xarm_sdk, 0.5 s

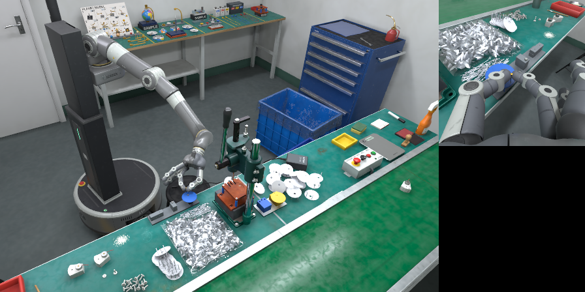R 4 -795 817, -79 -44 -43, -51 86 4, 0, tips 0 -13 176, 30 110 168, 0 9 178, -30 110 168. Base. Camera -679 -1672 1937, 56 55 -62, 71 -70 3
arm.set_servo_cartesian([4.4, -794.9, 816.9, 175.1, -64.3, -145.1])
arm.set_gripper_position(0)
arm.move_thumb(0.0, -13.4, 175.6)
arm.move_index(30.3, 109.6, 167.9)
arm.move_middle(0.0, 9.2, 178.0)
arm.move_ring(-30.3, 110.3, 167.9)
base.move(0.0, 0.0, 0.0)

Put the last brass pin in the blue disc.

arm.set_servo_cartesian([4.2, -794.4, 815.3, 175.1, -64.3, -145.1])
arm.move_thumb(0.0, -10.8, 174.4)
arm.move_index(30.3, 109.7, 167.8)
arm.move_middle(0.0, 5.8, 176.6)
arm.move_ring(-30.3, 110.2, 168.0)
base.move(0.1, 0.0, 0.0)
